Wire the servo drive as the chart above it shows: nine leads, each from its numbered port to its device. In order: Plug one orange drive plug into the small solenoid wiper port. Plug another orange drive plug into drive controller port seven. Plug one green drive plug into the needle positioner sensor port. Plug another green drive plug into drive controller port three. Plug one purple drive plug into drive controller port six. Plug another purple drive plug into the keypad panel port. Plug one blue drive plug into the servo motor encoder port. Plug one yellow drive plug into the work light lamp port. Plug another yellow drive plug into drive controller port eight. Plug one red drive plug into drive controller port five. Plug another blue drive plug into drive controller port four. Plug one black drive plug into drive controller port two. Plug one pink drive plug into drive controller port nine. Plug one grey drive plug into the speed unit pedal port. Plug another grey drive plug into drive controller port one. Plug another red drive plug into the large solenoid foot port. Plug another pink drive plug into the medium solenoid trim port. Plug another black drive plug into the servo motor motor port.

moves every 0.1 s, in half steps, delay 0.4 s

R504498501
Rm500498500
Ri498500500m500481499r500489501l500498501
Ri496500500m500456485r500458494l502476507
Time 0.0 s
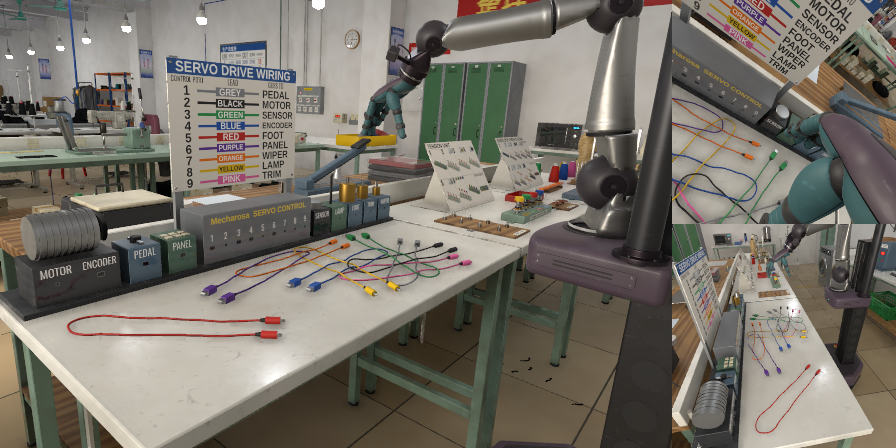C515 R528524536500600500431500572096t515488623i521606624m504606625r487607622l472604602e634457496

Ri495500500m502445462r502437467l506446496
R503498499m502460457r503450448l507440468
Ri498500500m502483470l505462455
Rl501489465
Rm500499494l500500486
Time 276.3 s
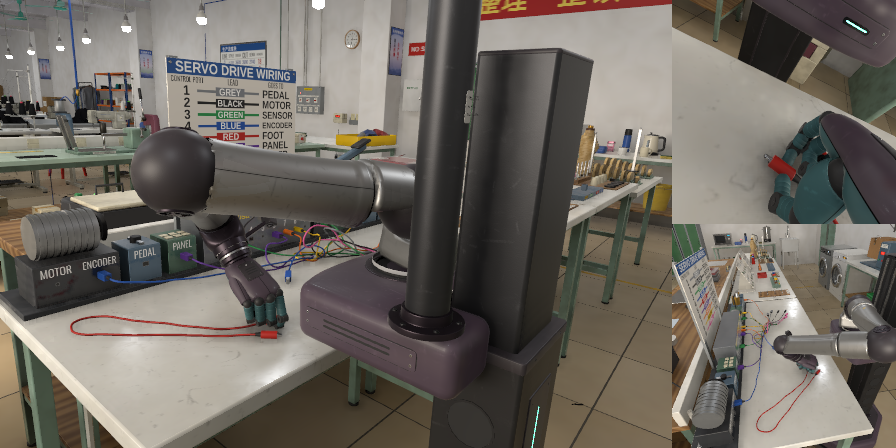C515 R472611446514598512567499425002t517534606i518558608m506544566r490540559l479540553e455529378

R502492501t501507496i501491495m500501499l500501499
R502478501t501504498i501494497r500502499
R502474501t501502499i501495498
R503482499499500502500
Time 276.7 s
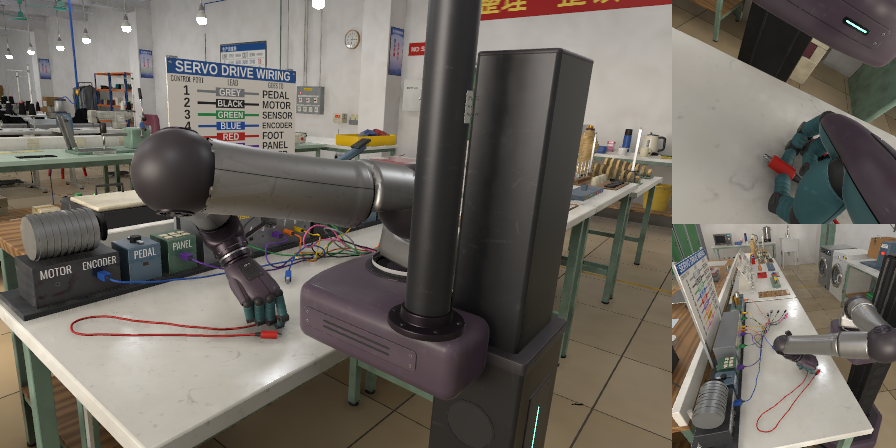C515 R472611446514598511567499425002t518534606i519558608m506544563r490541557l478541552e455529378

R503498499
R502512501t500503498e497510501
R502518501t500501499i500497498e497518497
Rt500499500i500499500e497512501
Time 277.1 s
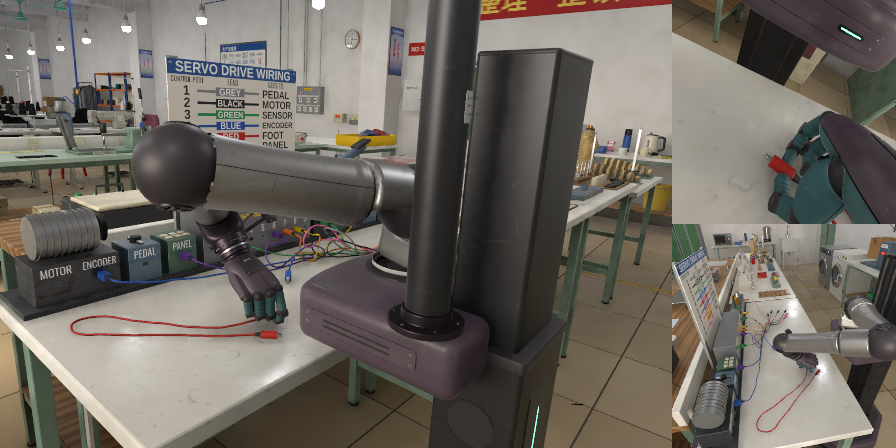C515 R472608446514598511567499426003t518534606i519558608m506545563r490543556l478542551e456527378

Rt500498500i500502500
Rt500496500i500504500
Rt500491501i499510499m500499503r500499502l500499501
Rt499491502m500499507r500497503l501498505
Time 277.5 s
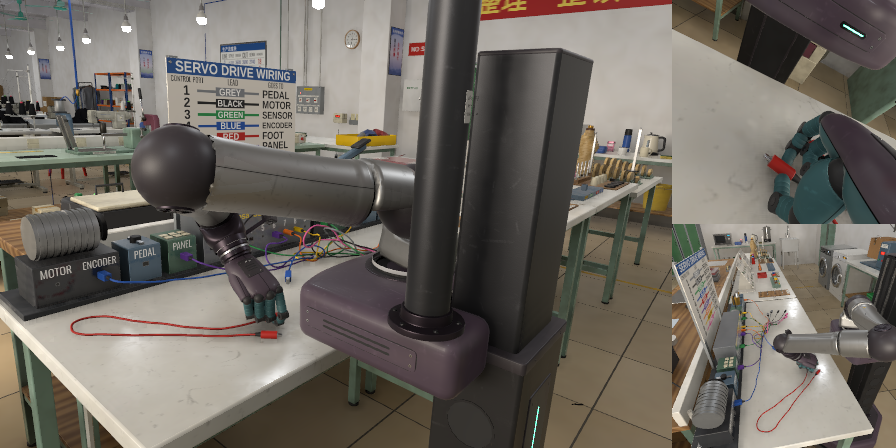C515 R472610446513598511567500426004t518533606i519559608m506545563r490543556l478542551e456529378

Rt500497500i499505500m500498507r500498506l500499503
Rt499501499i499501500m500500506r500499504l501498505
Rt500502499m500500505l500499504
R502504501r500500502
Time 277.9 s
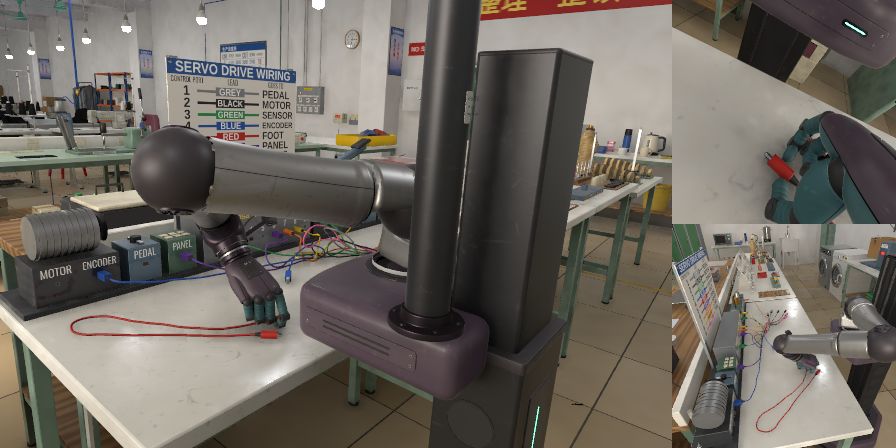C515 R472610446513598511567500425014t518526607i518566608m506544564r490542557l478542552e456529378

Rr500500502l500500502
Rm500500501r500500502
Rr500500502l501500501
Rr500500502
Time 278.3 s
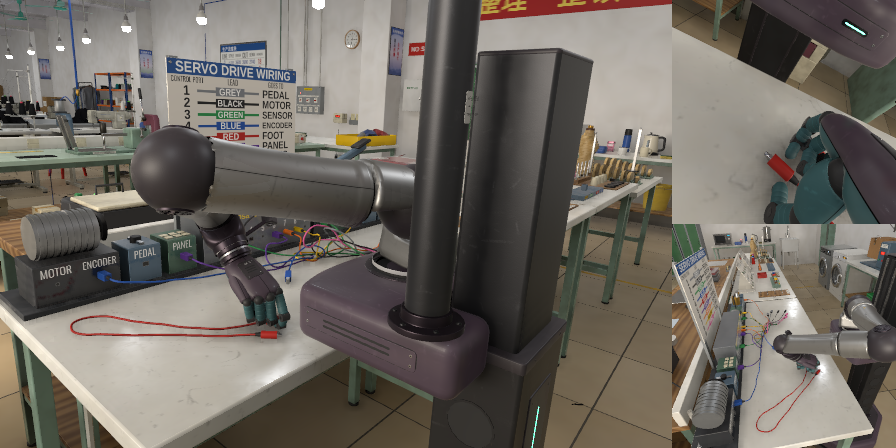C515 R472610446513598511567500425016t517525607i517569608m506543573r490540562l478539557e456529378

Ri500499500r500500502
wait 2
R503502499500496500500
R504502500500492500500
R504500500499488502500t499500500
R504500501499488502500
R502500501500490500500i500501500
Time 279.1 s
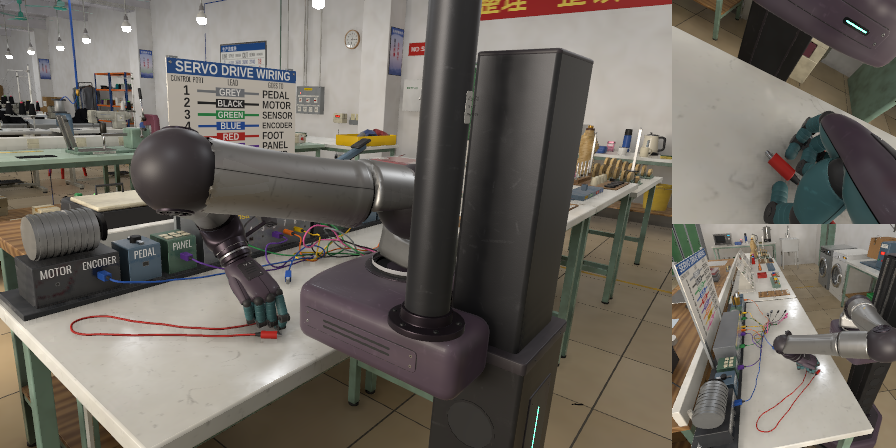C515 R472610446513598511567500426015t517526606i517568608m506543574r490540566l479539559e456529378

R502500501500494500500
hold
Rt500505500i500495500
hold
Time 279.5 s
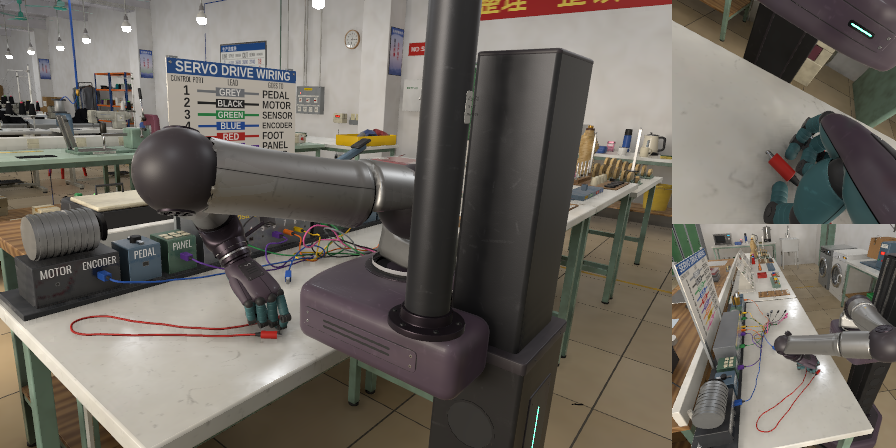C515 R472610446512599512571500429015t517526606i517568608m506543574r490540566l479539559e456529377

Ri501495500
Ri501495500
Ri501495500
Rt500502500i500495500
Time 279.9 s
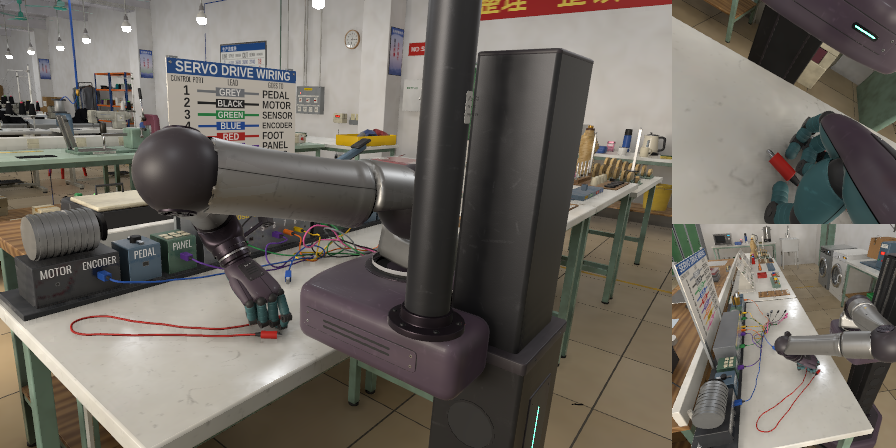C515 R472610446512599512572500431014t517527606i517567608m506543574r490540566l479539559e457528377

Ri499500500
Rt501502499i500497498m500500499r500500499
Rt501506497i501494496m500500497r500500497l500500497
Rt501509496i502490495
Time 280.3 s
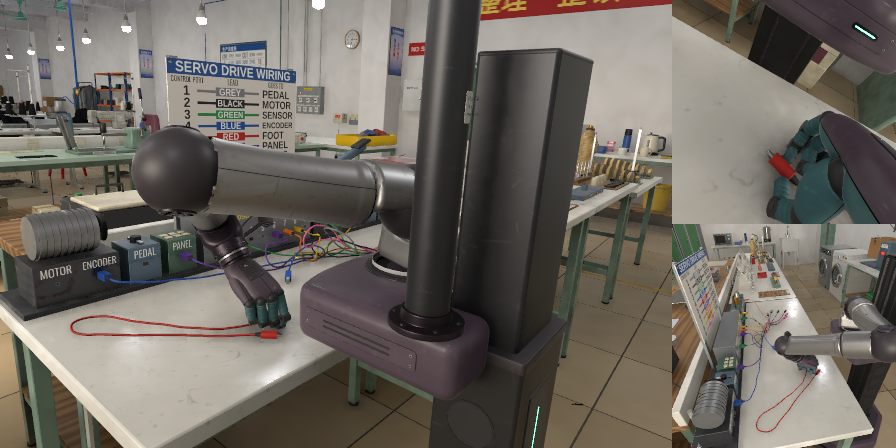C515 R472610446512599512572500431006t517531606i518561608m506543574r490540566l479539559e457528377

Rm500500497r500500497
Rt501510496i502491496m500500497r500500497l501501498
Rm500500497l501501498
Ri501490496m500500497r500500497l501501498
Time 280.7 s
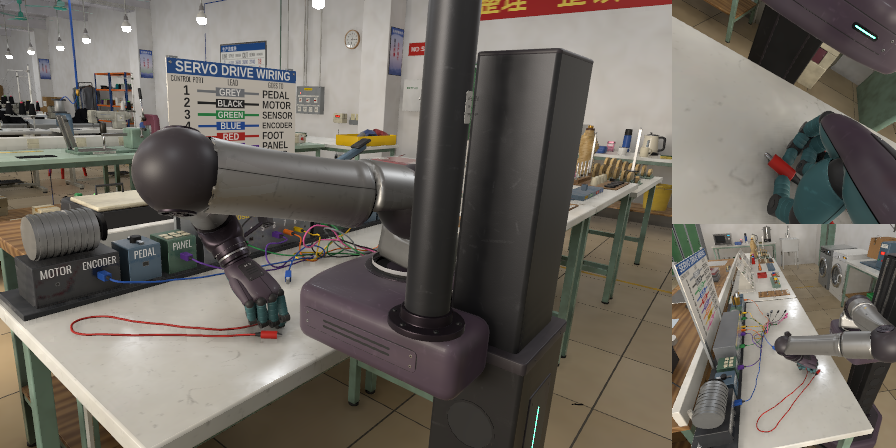C515 R472611446512599512572500431003t518533605i518558607m506543573r490540565l479539559e457529377

Rm500500497r500500497l500500498
hold
Ri502490495m500500497r500501498l500500498
hold
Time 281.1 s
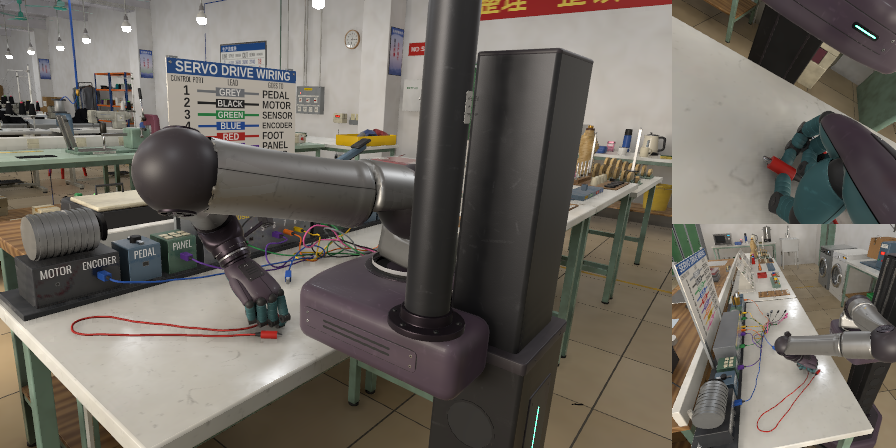C515 R472611446512599512572500431001t517534606i520557607m506543568r490540561l479540555e457529377

hold
R504480501t502514492i503486491m500501499r499501499l500501499
R502456505500498500500t502515492i503485491e507482492
R504426517499492497500t502516491i503484490m500501499e508470497
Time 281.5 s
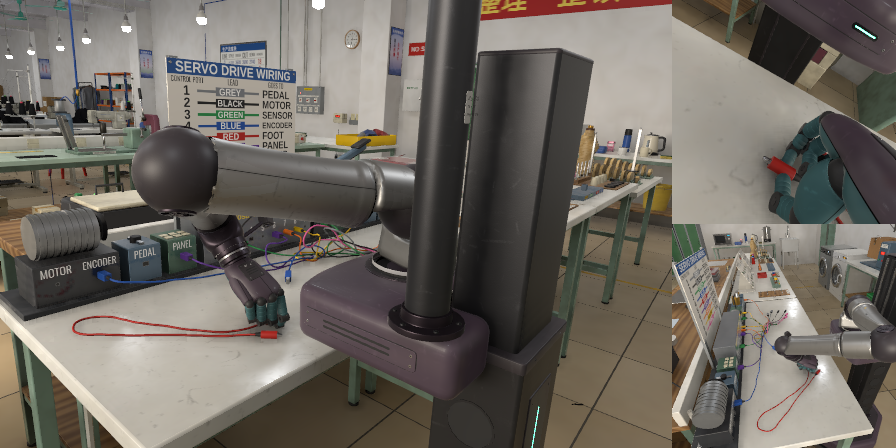C515 R472611446512599512572500431001t517534606i518557608m507543565r490541558l479540553e457529377

R503406536497482497500i503484491m500501499r500501499
R503402564494466493500
R504410592492452488500
R503436616491440484500
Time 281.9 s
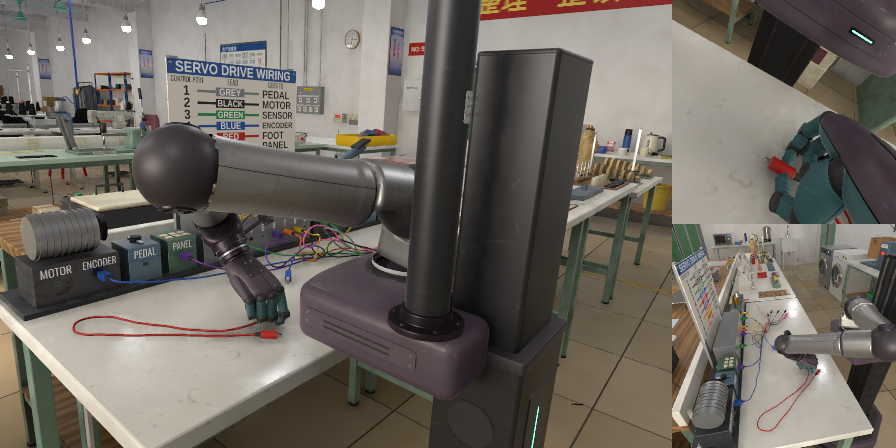C515 R472607447512599512573500431001t517534605i519557607m507544563r490542557l478541551e457526376

R504464631493432480500
R505486638496428479500
R506496640496426477500e471538545
R506500640498424478500e475540540
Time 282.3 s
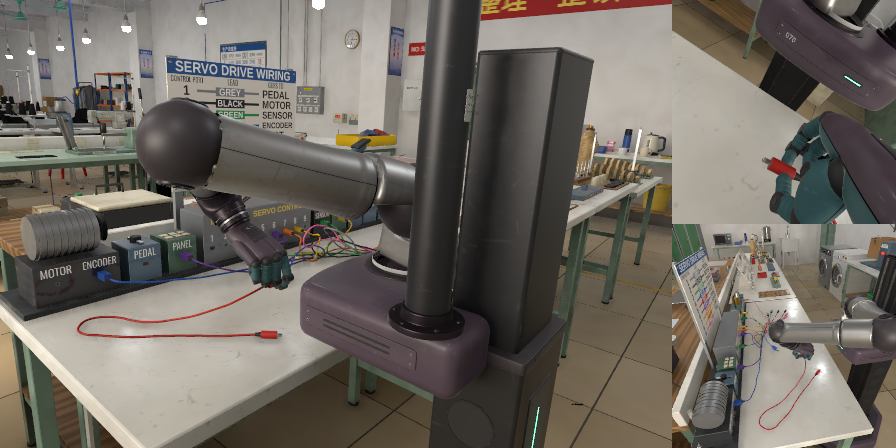C515 R472593455513599511582496444001t516535605i519557608m506545563r490542556l478541551e457520380

R504502640501424477500
R504502640504424478500
R504502640506424479500
R507500639508424480500
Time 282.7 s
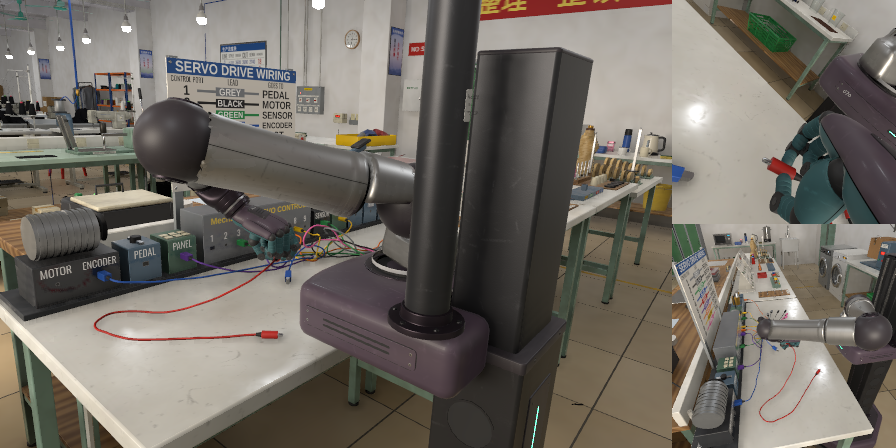C515 R473589477519597514596484479001t516535605i519557608m506545563r490542556l478541551e452522389

R508502637512426481500
R507514628513430484500
R506526614512436486500
R505536595511446489500
